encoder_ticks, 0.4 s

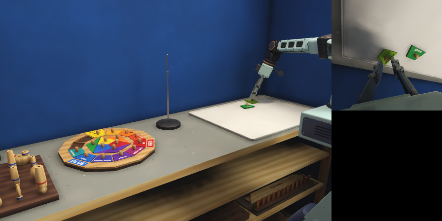R joints 53 87 78 41 -62 71 -54, 682 -317 53, 28 22 -93, -61 79 1, 29. Torso joints 360. Base. Camera -355 921 448, 81 -51 -30, -54 -84 -2
2655,3042,2934,2517,1344,2861,1434,29,360,0,0,2048

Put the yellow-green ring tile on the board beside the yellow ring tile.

2652,3054,2926,2513,1344,2848,1429,29,360,0,0,2048
